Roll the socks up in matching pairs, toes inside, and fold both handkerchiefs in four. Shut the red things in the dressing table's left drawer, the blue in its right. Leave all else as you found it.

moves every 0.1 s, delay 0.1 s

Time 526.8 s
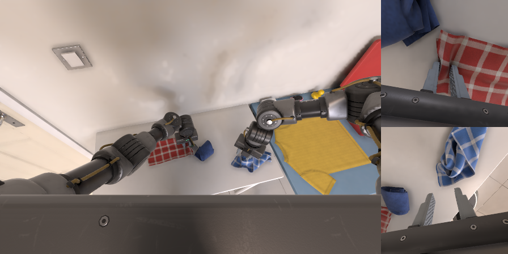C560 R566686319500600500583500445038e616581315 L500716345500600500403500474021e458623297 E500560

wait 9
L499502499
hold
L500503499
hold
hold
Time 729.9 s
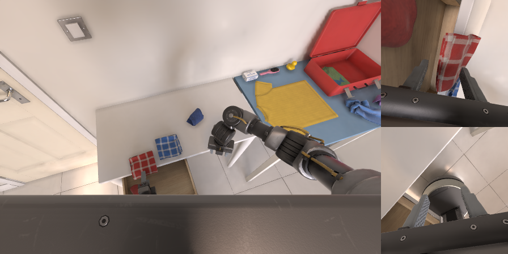C560 R541702328506600498597493475060e587621299 L446720305474542587488409540060e448639210 E500560

L496500513
L496500513e495503510
L496500511500500500495e495502509
L498498508e496501505
L498495506500500500482
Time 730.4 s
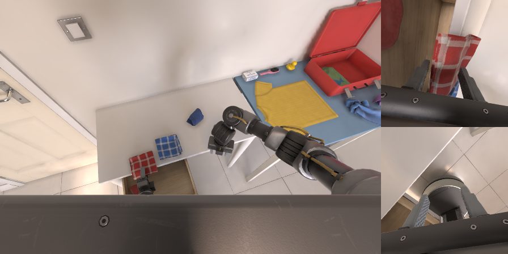C560 R541702328506600498597493475060e588621299 L444720311474542587488409540048e446641215 E500560

L499491502
L500489500500500500485
L500490499
L500493498
hold
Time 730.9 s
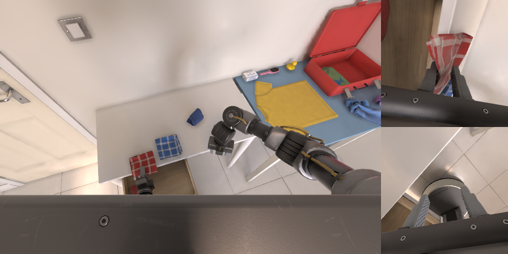C560 R541702328506600498597493475060e587621299 L444715311474542587488409541026e445640211 E500560

hold
L501499501
hold
L500499500
hold
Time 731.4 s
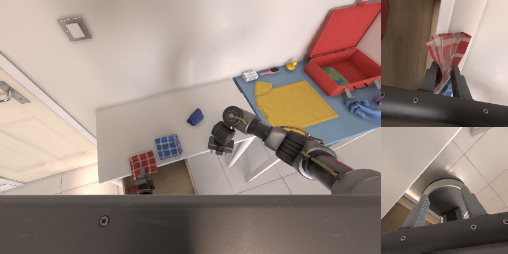C560 R541702328506600498597493475060e587621299 L444715311474542587488409540026e445640211 E500560

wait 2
L501500497500500500504
L503500494500499499512
L504500492
L503501490500500500525
L503505490
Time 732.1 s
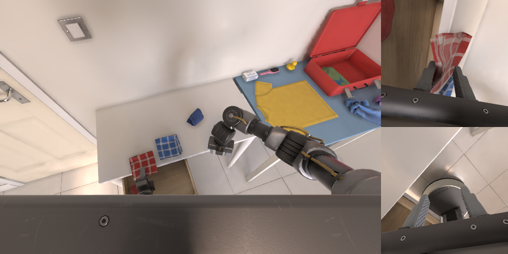C560 R541702328506600498597493475060e587621299 L445715308474542587487409540052e446639209 E500560

L503508491500500500509
L501510496
L500511501499500500504
L499509504
L498507504
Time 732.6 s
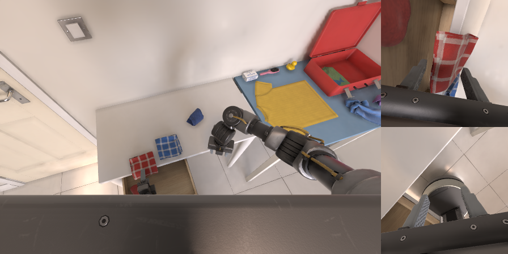C560 R541702328506600498597493475060e587621299 L446720307474543587488410541065e448640211 E500560

hold
L500501501
hold
hold
hold
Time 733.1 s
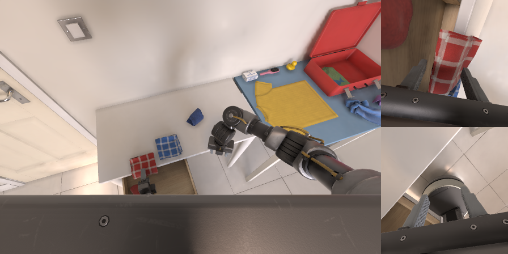C560 R541702328506600498597493475060e588621299 L445721307474543587487410541065e448640213 E500560

hold
hold
hold
hold
hold
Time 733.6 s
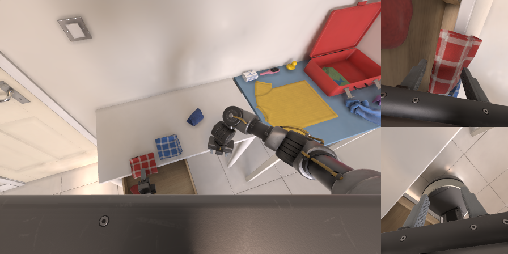C560 R541702328506600498597493475060e587621299 L446721307474543586487410541065e448640213 E500560

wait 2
L499500502501500500505
L498501504501500500516
L498501507
L497501510500500500506
L496502511
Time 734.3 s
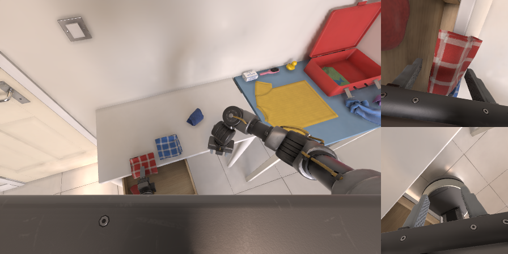C560 R541702328506600498597493475060e587621299 L444721311474542587487409540083e448641215 E500560

L497502510
L497501510
L497500511
L496500510
L496501510
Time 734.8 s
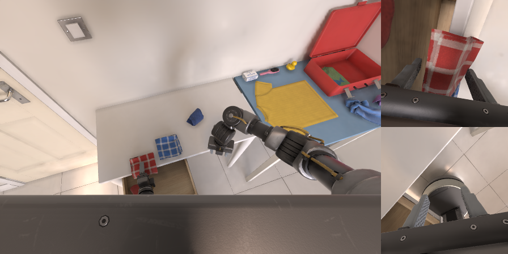C560 R541702328506600498597493475060e587621299 L443722316474542587487409540083e447642219 E500560

L497501508
L498500506
hold
hold
hold
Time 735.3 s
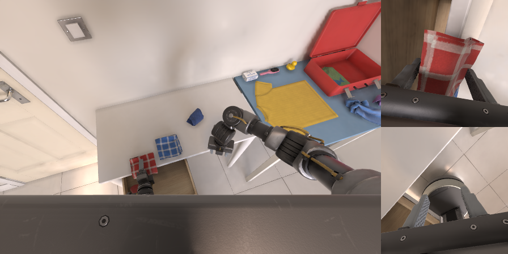C560 R541702328506600498597493475060e587621299 L442722318474542587487409540083e447643222 E500560

L501499500
L501498499
L501497498500500500495
L501497496
L501496496500500500491
L501496496
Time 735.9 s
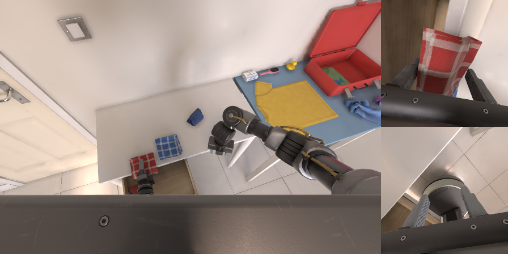C560 R541702328506600498597493475060e587621299 L442721317474542587487409540075e446642219 E500560

L501496496500500501495
L501496496
L502496496
L502497495500500500494
L501496495
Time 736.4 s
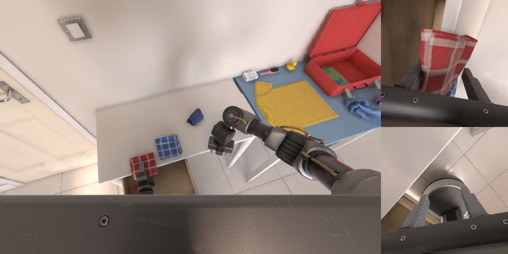C560 R541702328506600498597493475060e587621299 L443719315473542587488409540063e447641216 E500560

L501496495500500500494
L501497495
L502498495500500500494
L502497496e497499496
L502496496
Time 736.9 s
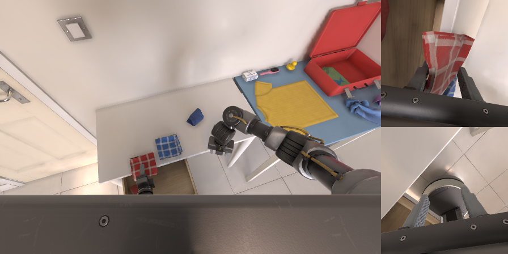C560 R541702328506600498597493475060e587621299 L444717312473542587488409541051e446641213 E500560

L501496496500500500493
L501496495
L501496495500500500496
L501497497
L501497498
